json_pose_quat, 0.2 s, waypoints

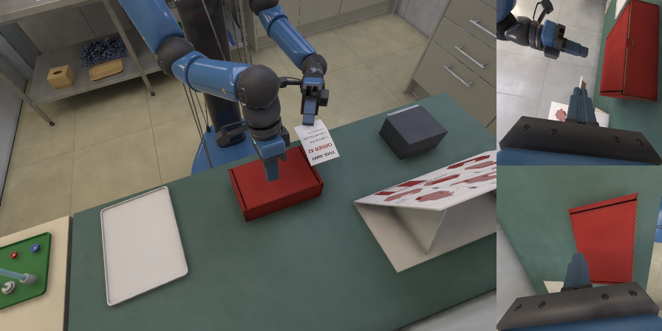R 615 -9 968, 25 0 -97, -97 1 -25, 0. L 504 136 970, 86 -50 0, 0 0 -100, 0. Base. Camera 931 -118 1514, -55 10 -83, 32 94 -10
{"right": {"position": [0.615, -0.009, 0.968], "rotation": [0.087, -0.699, 0.705, -0.088], "gripper": 0.000}, "left": {"position": [0.504, 0.136, 0.970], "rotation": [0.352, -0.352, 0.612, -0.615], "gripper": 0.000}, "base": [0.000, 0.000, 0.000]}

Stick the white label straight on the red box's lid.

{"left": {"position": [0.511, 0.082, 0.958], "rotation": [0.351, -0.352, 0.613, -0.614]}}
